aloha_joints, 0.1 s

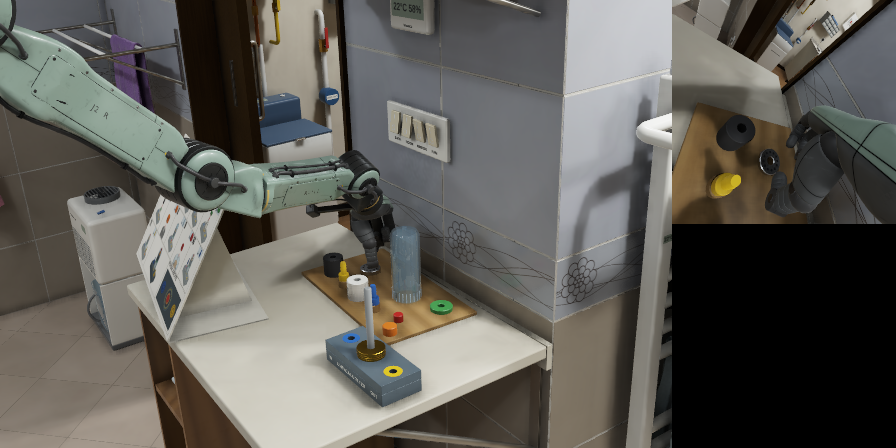R joints -12 39 42 24 -49 -57, 767 219 35, 14 -10 -98, 57 82 0, 28, tips 22 23 129, 22 90 131, 8 52 89, -13 48 79. Torso joints 788. Base. Camera 6 -1056 753, 43 81 -39, 87 -49 -7
[-0.214, 0.674, 0.727, 0.421, -0.847, -0.995, 0.25, 0.022, 0.023, 0.129, 0.022, 0.090, 0.131, 0.008, 0.052, 0.089, -0.013, 0.048, 0.079, 0.788, 0.000, 0.000, 0.000]

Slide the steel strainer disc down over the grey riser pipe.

[-0.219, 0.682, 0.666, 0.438, -0.797, -1.021, 0.25, 0.022, 0.023, 0.129, 0.022, 0.090, 0.131, 0.008, 0.053, 0.089, -0.013, 0.048, 0.079, 0.788, 0.000, 0.000, 0.000]
